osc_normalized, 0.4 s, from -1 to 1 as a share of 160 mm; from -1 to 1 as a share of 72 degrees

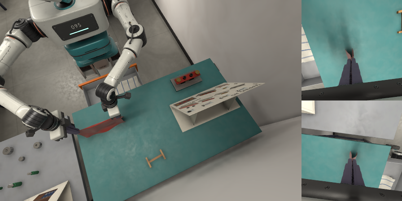R 579 -231 978, 9 8 -99, -100 3 -9, 3. L 588 3 978, 9 -9 -99, 100 -2 9, 3. Base. Camera 858 108 1758, -33 12 -94, 41 91 -2

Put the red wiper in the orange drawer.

[0.026, 0.194, 0.044, 0.003, -0.018, 0.016, 0.98, -0.023, 0.197, 0.049, -0.002, -0.012, 0.011, 0.95, 0.000, 0.000, 0.000]
